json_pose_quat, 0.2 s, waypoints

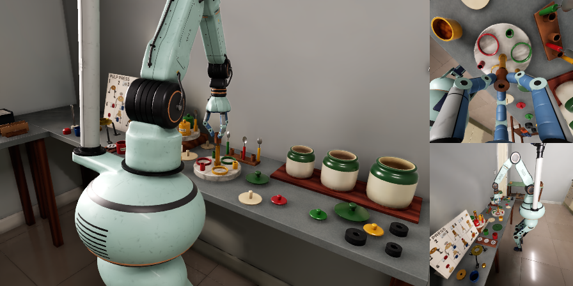R 379 80 922, -7 -6 -100, 46 -89 2, 22, tips 0 -18 146, 17 9 146, -17 10 146. Base. Camera -565 -564 1322, 77 53 -36, 58 -82 2
{"arm": {"position": [0.379, 0.080, 0.922], "rotation": [0.018, 0.970, 0.238, -0.041], "gripper": 0.022, "thumb": [0.000, -0.018, 0.146], "index": [0.017, 0.009, 0.146], "middle": [-0.017, 0.010, 0.146]}, "base": [0.000, 0.000, 0.000]}

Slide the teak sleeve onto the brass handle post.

{"arm": {"position": [0.379, 0.080, 0.907], "rotation": [0.017, 0.970, 0.239, -0.039], "gripper": 0.008, "thumb": [0.000, -0.006, 0.140], "index": [0.002, 0.001, 0.138], "middle": [-0.002, 0.002, 0.138]}}
